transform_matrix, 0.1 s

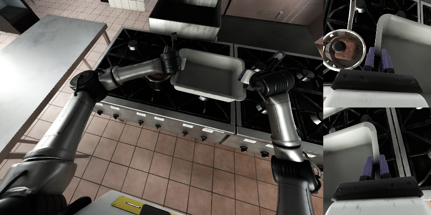R 672 -284 284, 77 5 -64, -2 -99 -10, 16. L 678 55 283, 76 -7 -64, -2 -100 7, 16. Base. Camera 218 16 697, 40 11 -91, 26 -97 0
right matrix: 0.641 -0.021 0.767 0.672 -0.093 -0.994 0.051 -0.284 0.762 -0.104 -0.640 0.284; gripper: 0.016
left matrix: 0.644 -0.023 0.765 0.678 0.042 -0.997 -0.066 0.055 0.764 0.075 -0.641 0.283; gripper: 0.016
base: 0.000 0.000 0.000

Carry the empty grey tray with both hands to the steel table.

right matrix: 0.641 -0.015 0.767 0.659 -0.089 -0.995 0.055 -0.260 0.762 -0.103 -0.639 0.305; gripper: 0.012
left matrix: 0.644 -0.017 0.765 0.663 0.045 -0.997 -0.061 0.080 0.764 0.074 -0.641 0.305; gripper: 0.013
